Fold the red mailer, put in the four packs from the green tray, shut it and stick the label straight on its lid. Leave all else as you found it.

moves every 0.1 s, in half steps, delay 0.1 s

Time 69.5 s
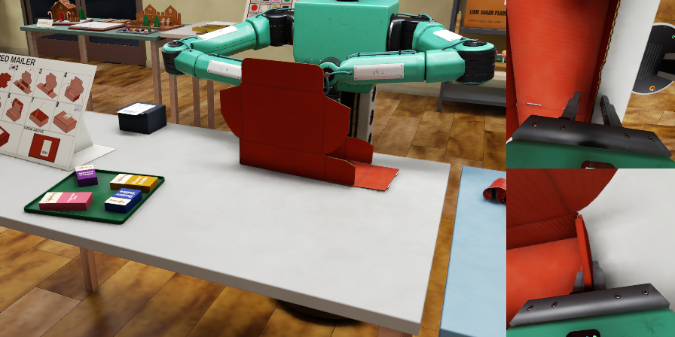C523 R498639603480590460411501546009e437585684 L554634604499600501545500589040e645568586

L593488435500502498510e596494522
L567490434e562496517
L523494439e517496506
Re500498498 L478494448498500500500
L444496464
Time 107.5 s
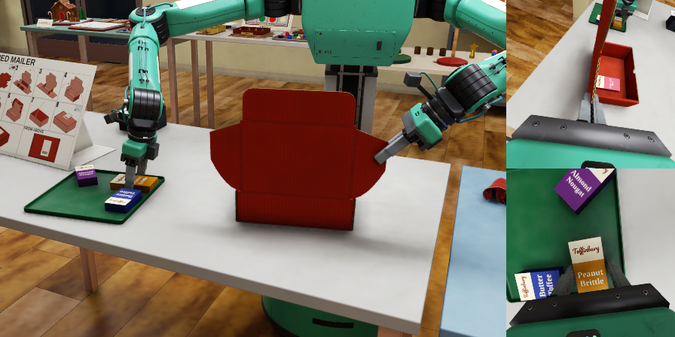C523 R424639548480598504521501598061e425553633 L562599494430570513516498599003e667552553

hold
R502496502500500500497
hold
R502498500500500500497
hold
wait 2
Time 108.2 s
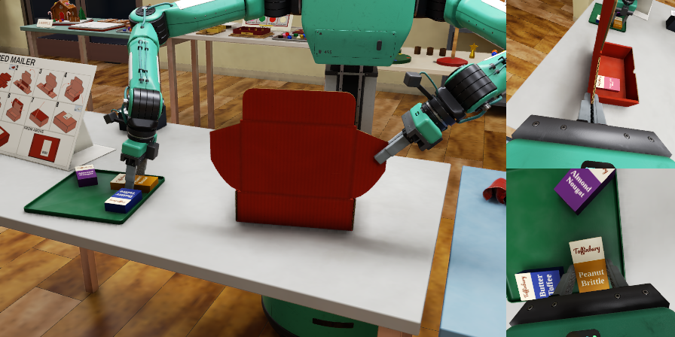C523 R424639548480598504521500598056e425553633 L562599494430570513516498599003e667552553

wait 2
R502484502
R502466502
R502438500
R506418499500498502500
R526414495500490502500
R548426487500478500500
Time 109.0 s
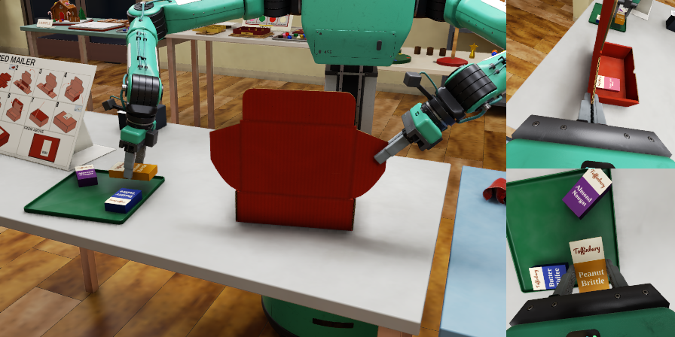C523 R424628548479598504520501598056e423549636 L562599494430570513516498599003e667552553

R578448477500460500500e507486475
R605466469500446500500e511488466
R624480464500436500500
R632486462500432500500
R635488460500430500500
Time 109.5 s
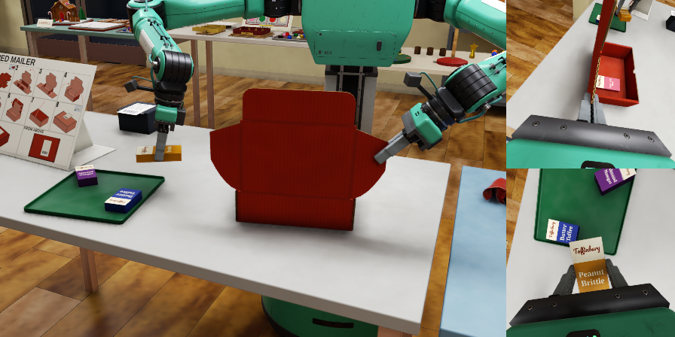C523 R449616541479598494476501597056e426546628 L562599494430570513516498599003e667552553

R634490462500430500500e537504432
R634490462500432500500e538500432
R634488462500432500500e546502428
R635488460500430500500e549506429
R632490462500432500500e553504429
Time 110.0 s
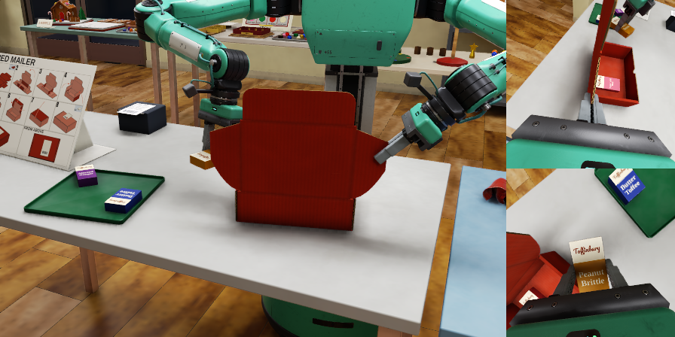C523 R484614530486598483423500564056e436547610 L562599494430570513516498599003e667552553

R621500466500436498500e557506432
R606512471500444498500
R578534477500460500500
R554556487500474500500
R526578495500486500500
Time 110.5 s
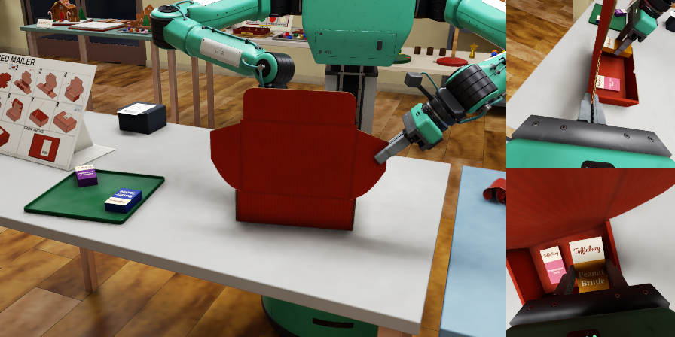C523 R509616522496598479402500522056e446549599 L562599494429570513516498599003e667552553

R508588500e520542494
R500578502e515536497
R500556502498500500500e513528499
R500534502e508520500
R500518502
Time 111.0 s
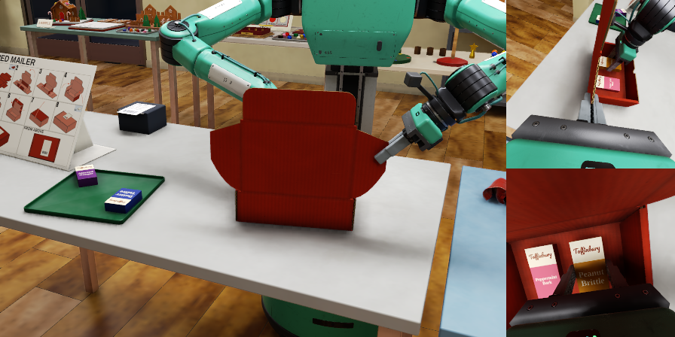C523 R513637521497598479401500516056e452559597 L562599494430570513516498599003e667552553

R500506502
hold
hold
hold
hold
R500498500500500500514
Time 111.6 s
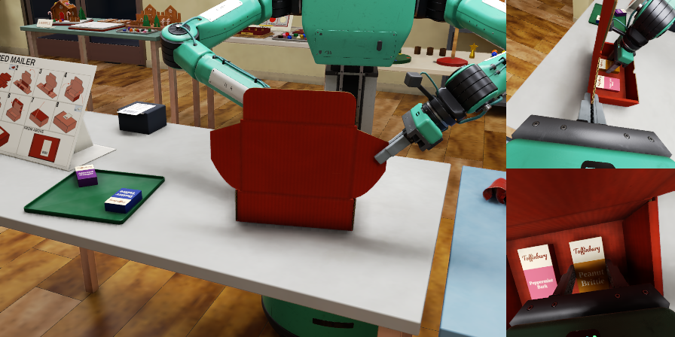C523 R513639521497598478401501516056e452560597 L562599494429570513516498599003e667552553

hold
hold
hold
R502496502
R502484502
R500464502
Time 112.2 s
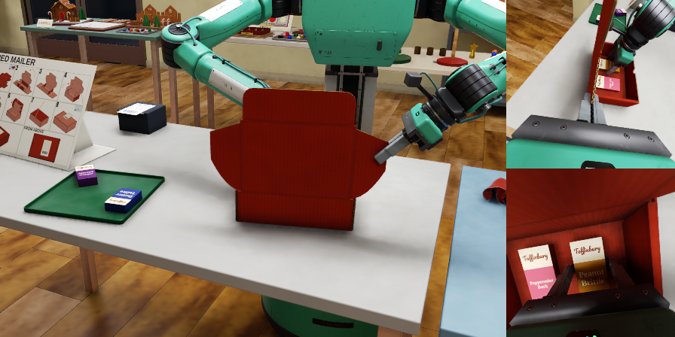C523 R513639521497598478401501516070e452560597 L562599494430570513516498599003e667552553

R500436502
R498412502
R487406503e481452504
R468416508
R436438513
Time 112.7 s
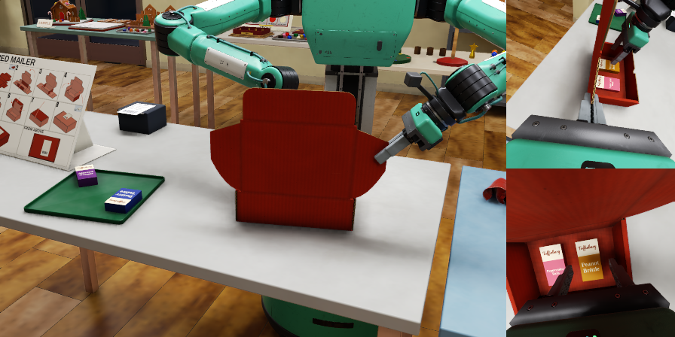C523 R511620521497598478401501516070e448552598 L562599494430570513516498599003e667552553

R407462517
R383482523
R370492526e442486574
R364496525e445484577
R365496523e455486570
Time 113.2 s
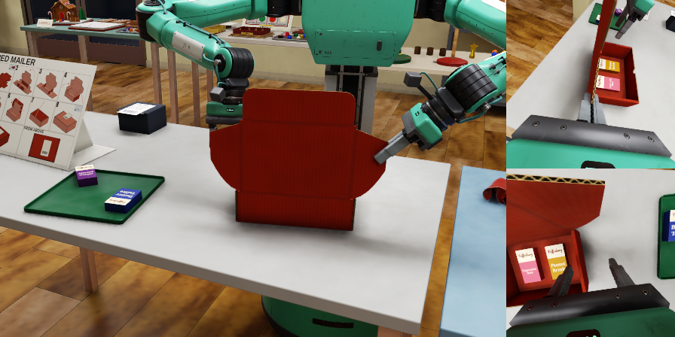C523 R483613527497598478401501515070e434546613 L562599494430570513516498599003e667552553

R366496515500504500500
R366496507500506500506
R366496497500508500500
R366498489500508502504
R369500481500510502500e500500500
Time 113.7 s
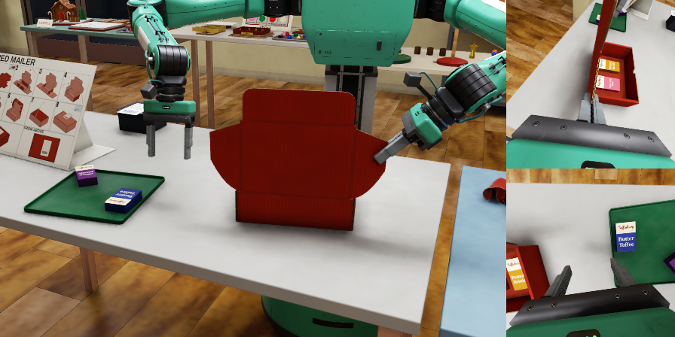C523 R447612528497598478402502520080e425544629 L562599495430570513516498599003e667552553

R380506477500512500500e507502487
R414526482500510500500e511510478
R449548489e512522480
R478554496500502502500e512524482
R496544499e510516482
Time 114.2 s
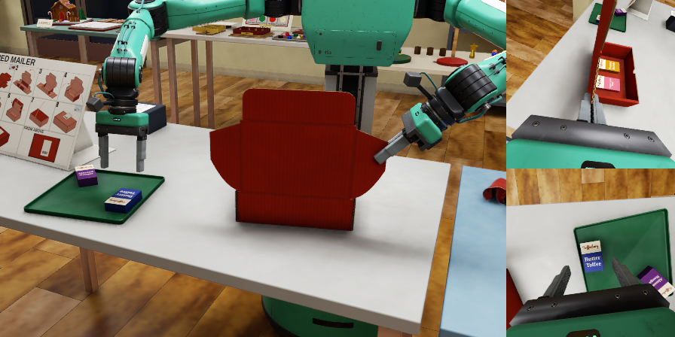C523 R423621524496598479404502527080e426547627 L562599494430570513516498599003e667552553

R504524501e507510485
Re505510495
hold
R504498503
R502500500
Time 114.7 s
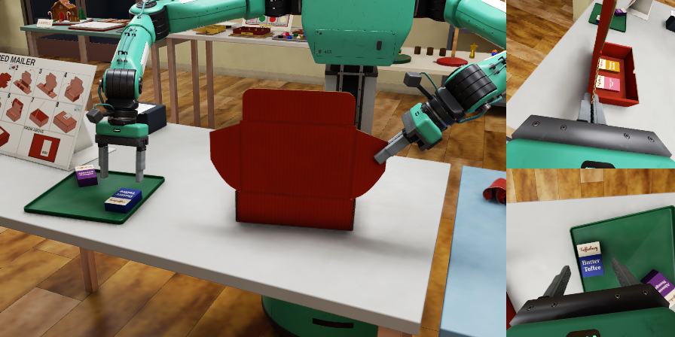C523 R423625524495598478404502527080e426548627 L562599494430570513516498599003e667552553

R502510500
R502522502500500500503
R504538503
R501548504
R501544504
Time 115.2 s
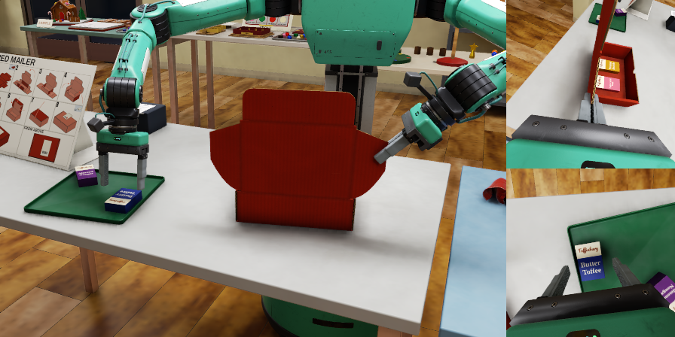C523 R423632524496598478404502527083e428552626 L562599494430570513516498599003e667552553

R502532502
R504514501
R502504502
hold
R502496502500500502497
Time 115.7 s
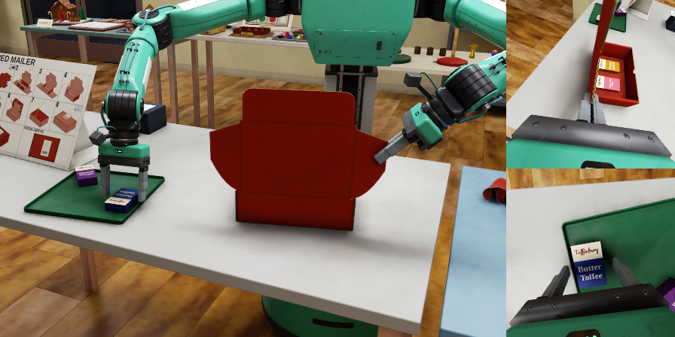C523 R423637524496598478404502527083e428554625 L562599494430570513516498599003e667552553

hold
R502496500500500500497
hold
R502498502500500500497
hold
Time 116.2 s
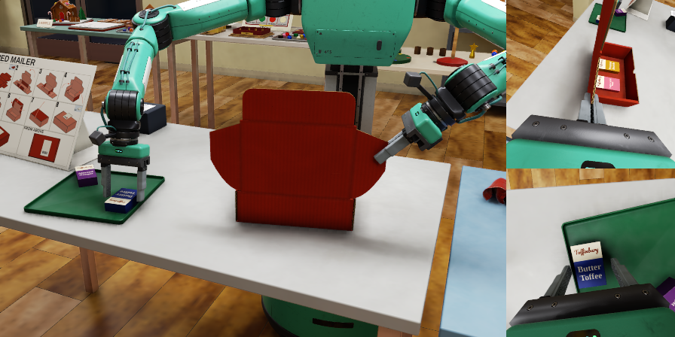C523 R422637524495598478404501527074e428554625 L562599494430570513516498599003e667552553

R502498502500500500497
Re504496491
R504496501500500500497
hold
R502496500500500500497
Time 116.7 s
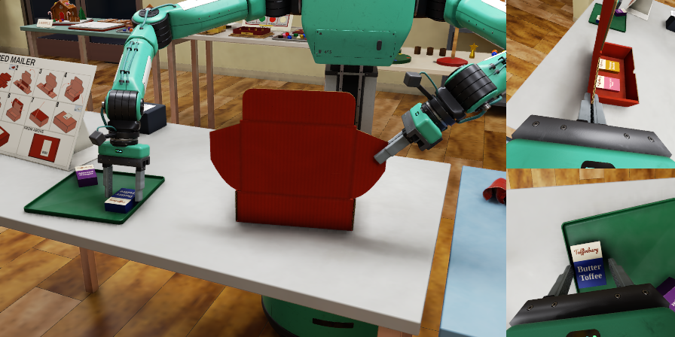C523 R423637524495598478404501527068e428553625 L562599494430570513516498599003e667552553

hold
R502498502500500500497
hold
R504498503500500502497
hold
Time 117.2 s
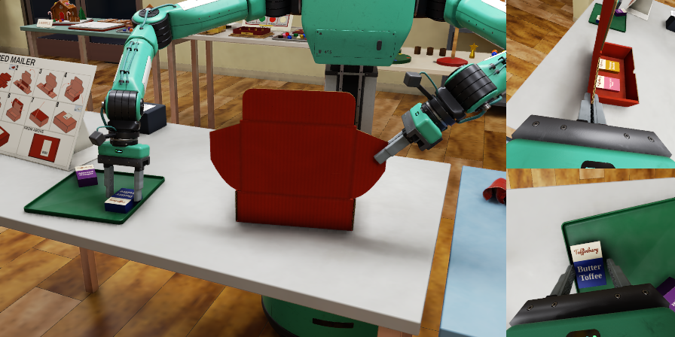C523 R423637524495598478404501527059e428553625 L562599494430570513516498599003e667552553

R502496500500500500497
hold
R502496500500500500497
hold
R502498502500500500497
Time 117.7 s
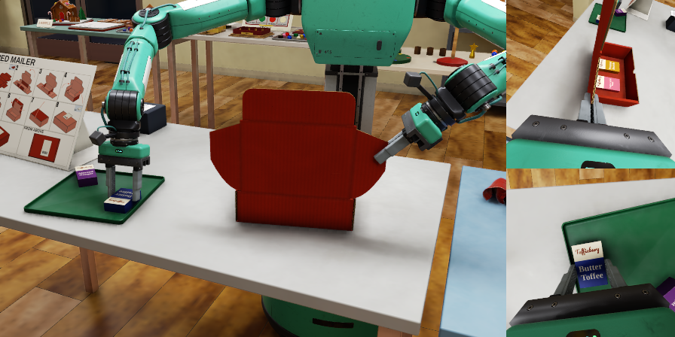C523 R423637524495598478404501527053e428553625 L562599494430570513516498599003e667552553

hold
R502498502500500500497
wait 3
R502484502
R502466502
R502438500
R508420502
R524416505500498500500
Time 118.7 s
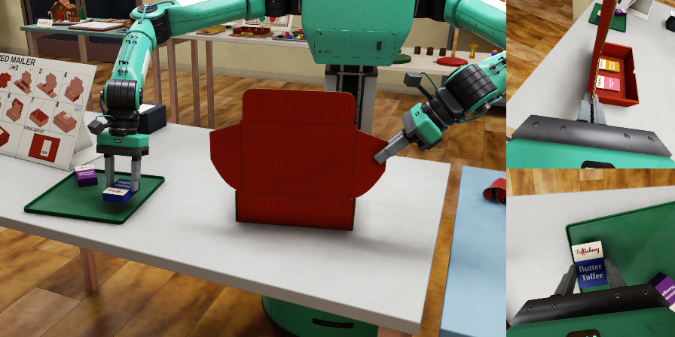C523 R423626525495598478404501527053e427549627 L562599494430570513516498599003e667552553

R545426509500496500500
R577446514500494500500e494478507
R604462520500492500500e498484500
R622476521500490500500e502490492
R633484519500490500500e508498479
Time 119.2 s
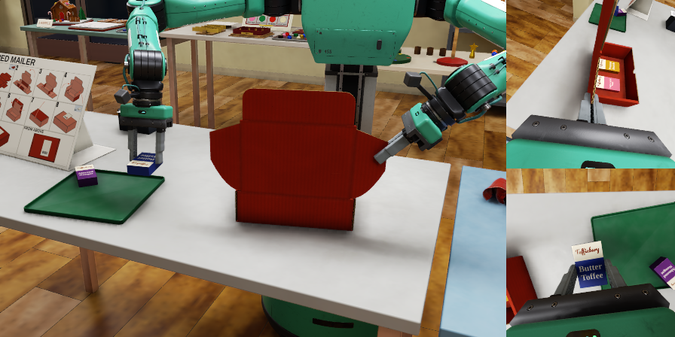C523 R444614528496598478402501521053e425544630 L562599494430570513516498599003e667552553

R637490510500490500500e515500466
R639492500
R639494492500496500500
R638494484
R639496480e554508417
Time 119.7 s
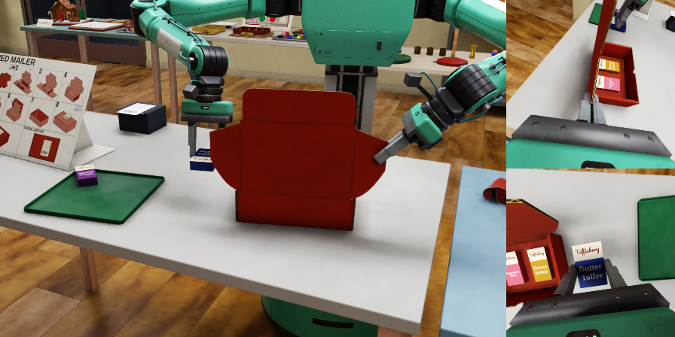C523 R476612528497597478401501516053e429545621 L562599494430570513516498599003e667552553

R637496479e560508416
R637496479e566508418
R637496479e577512416
R637496477e582510419
R633498479e587512424
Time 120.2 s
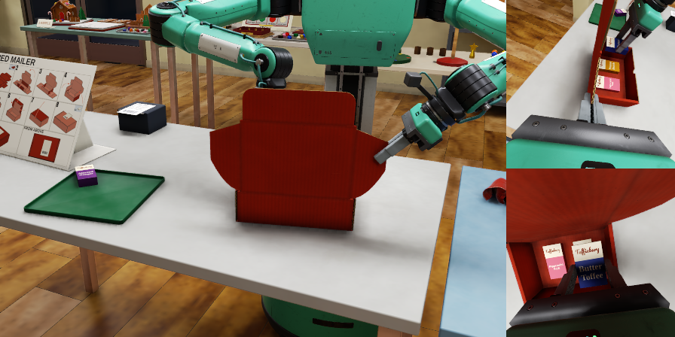C523 R515612521497598478401501516053e449547596 L562599494430570513516498599003e667552553

R618510482e585516436
R597524485e576522450
R561552492e553534472
R529572498e533540488
R508570502e519538498
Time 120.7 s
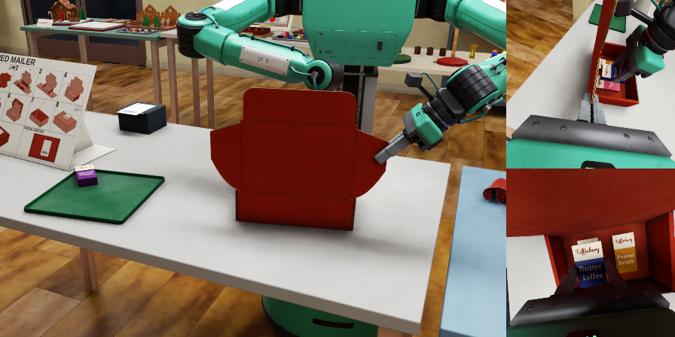C523 R536620518497598479401500516053e464551585 L562599494429569513516498599003e667552553

R500552502e512530500
R500534502e508518500
R500518502e506512499
R500506502
hold
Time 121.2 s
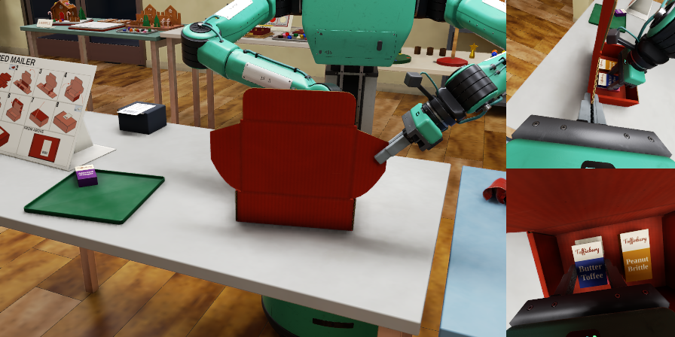C523 R537631517497598478401501516053e467558585 L562599494429570513516498599003e667552553

hold
hold
hold
R500498502500500500514
hold
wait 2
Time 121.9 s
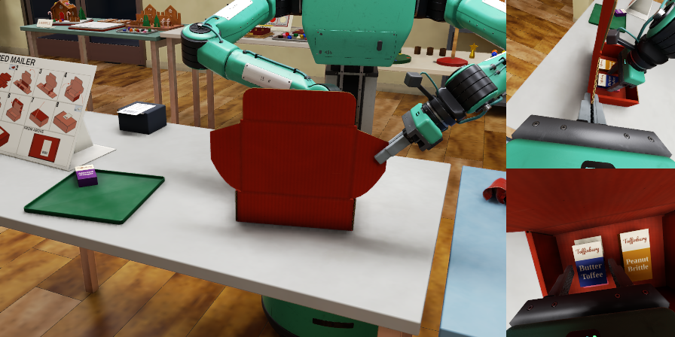C523 R536631517497598478401501516067e466558585 L562599494429570513516498599003e667552553

R500494500
R500480502
R500462502
R495436503500502500500
R484420507500508500500
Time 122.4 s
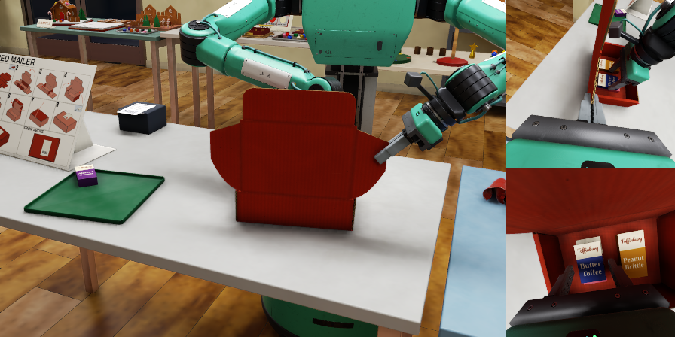C523 R536626517497598478401501516067e466556585 L562599494429570513516498599003e667552553

R450430516500526500500e462460515
R415454527500542500500
R384478535500558500500
R369492540500566500503
R360498543500570500500e429498565
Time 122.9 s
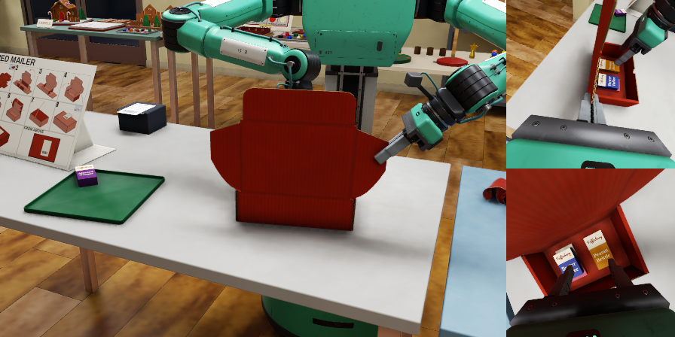C523 R517613523490598481413501548068e454549592 L562599494429570513516498599003e667552553

R361498541500570500500e433494568
R361498541502570500500e439492567
R363498541502570500500e445498568
R363496541500570500500e452496566
R362498543500570502500e456494566
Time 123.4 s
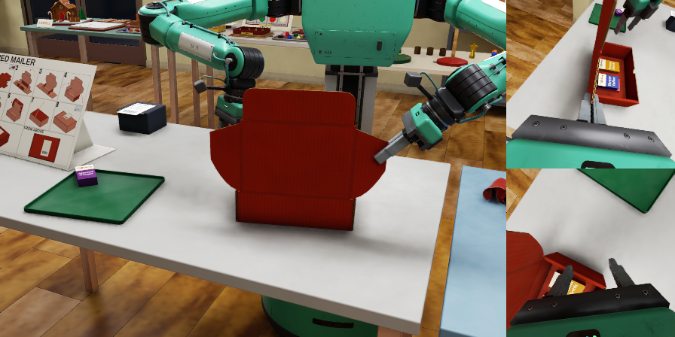C523 R480613534481598491459501591070e436548611 L562599494430570513516498599003e667552553

R362498543500570502500e463494562
R362498543500570500500e467494559
R363498541500568500500e473494554
R363496541500568500503e478496548
R365496541500570500500e483496541
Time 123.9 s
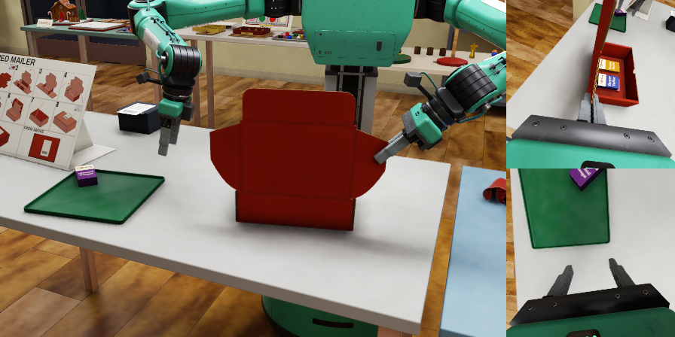C523 R440613546480598505528501596071e424545632 L562599495430570513516498599003e667552553

R365496541500570500500e487496534
R365496541502570502500e490496527
R363496541502570502500e494498519
R367498540500568502500e497498505
R376504538500562500500
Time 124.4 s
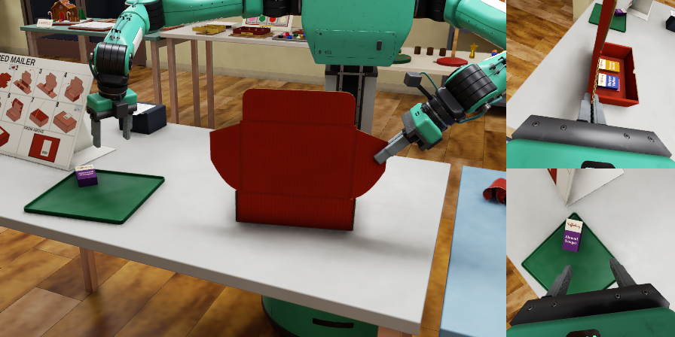C523 R404613557488598516580500560073e421544640 L562599494430570513516498599003e667552553

R406526530500548502500
R443548519500530502500
R476556507500512502500
R495546503
R504526501500500502500
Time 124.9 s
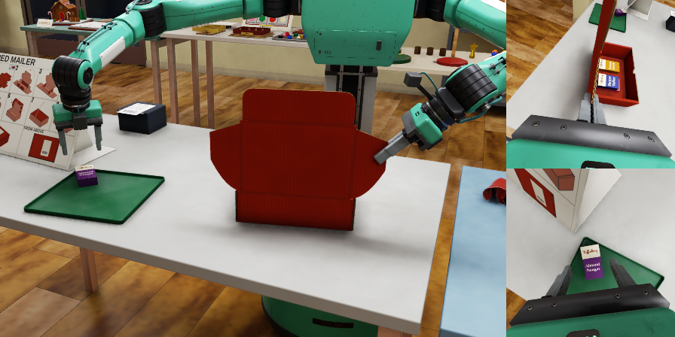C523 R389624561493598519592499538073e422549637 L562599494430570513516498599003e667552553

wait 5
R502496500
hold
hold
R504496501
hold
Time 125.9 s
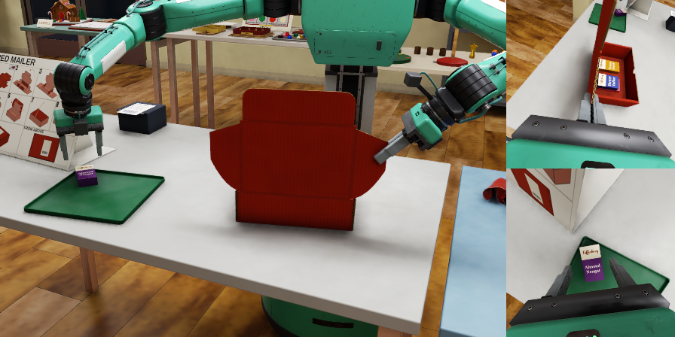C523 R389625561492598519592500538073e423549637 L562599494430570513516498599003e667552553

hold
R504514499500500500503
R507534495500502500500
R507546495
R504546499
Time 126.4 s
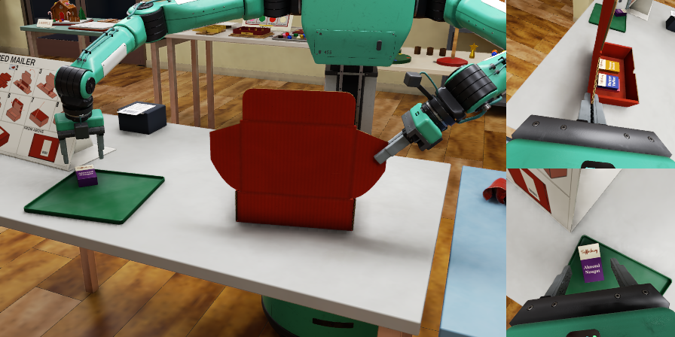C523 R390628560492598519592500538076e423551635 L562599494430570513516498599003e667552553

R504538501
R502526502
R502510502
hold
hold
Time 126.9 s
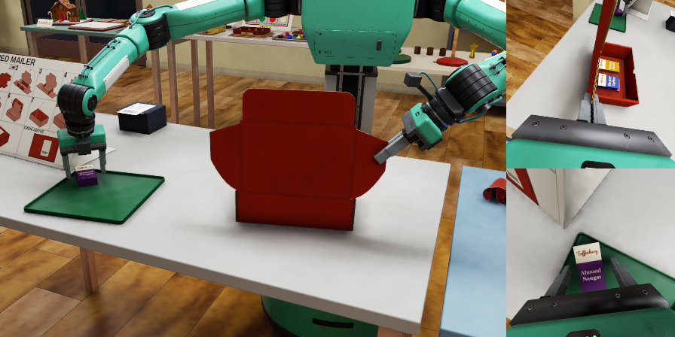C523 R390637560492598519593500538076e425555633 L562599494430570513516498599003e667552553

R502496500500500500497
hold
R502498500500500500497
R502498502500500500497
hold
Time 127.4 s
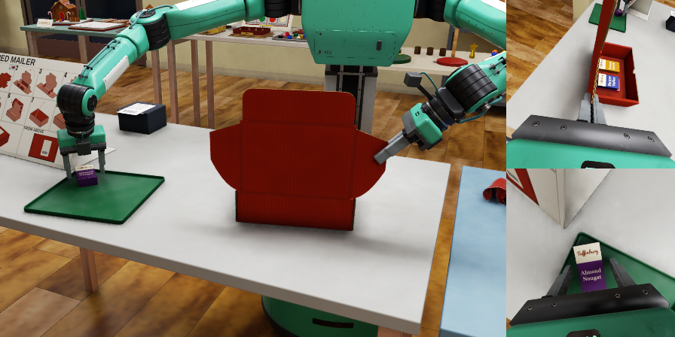C523 R390637560492598519593500538070e425555633 L562599494430570513516498599003e667552553

R504496503500500500497
hold
R502496500500500500497
hold
R502498500498500500497
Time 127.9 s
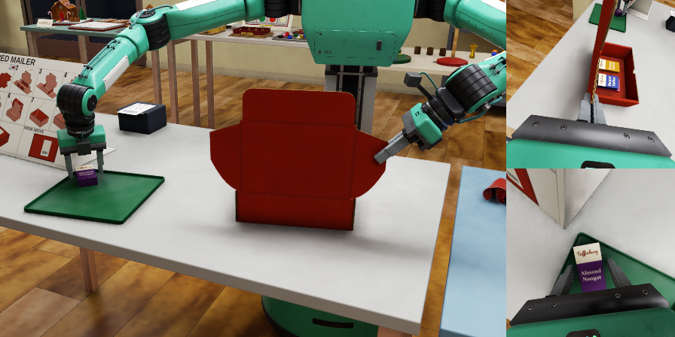C523 R390637560493598519593499538064e425555633 L562599494430570513516498599003e667552553

R504498503
R504498503500500502497
hold
R502496500500500500497
hold
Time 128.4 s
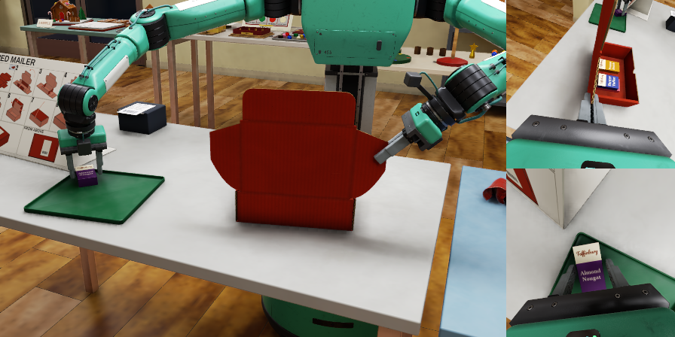C523 R390637560492598519593500538055e425555633 L562599494430570513516498599003e667552553

R502496502500500500497
hold
R502498502500500500497
hold
R502496500500500500497
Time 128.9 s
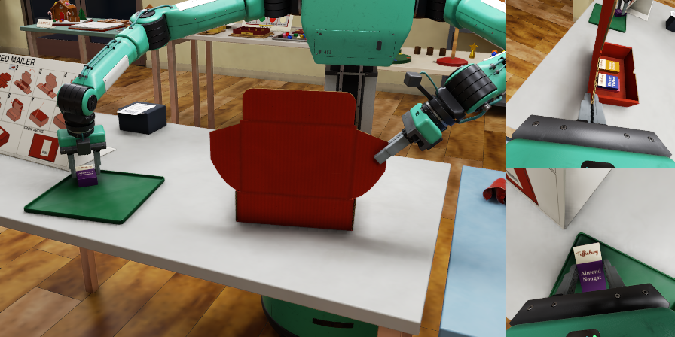C523 R390637560493598519593500538049e425555633 L562599494430570513516498599003e667552553

R504496501
R504496501500500500497e504496493
Re504496493
hold
hold
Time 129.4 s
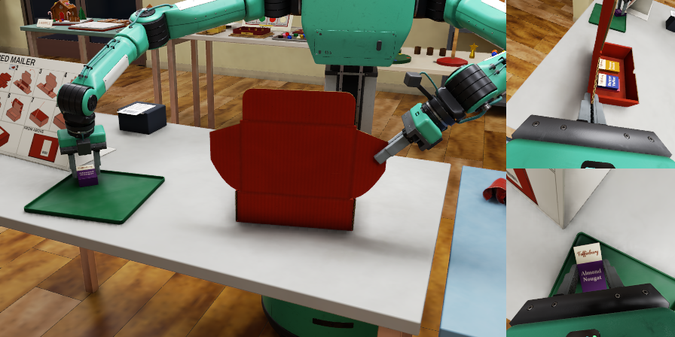C523 R390637560493598519593499538046e425554633 L562599494430570513516498599003e667552553

R502496502500500502497
hold
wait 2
R502484500
R502466500
R502438500
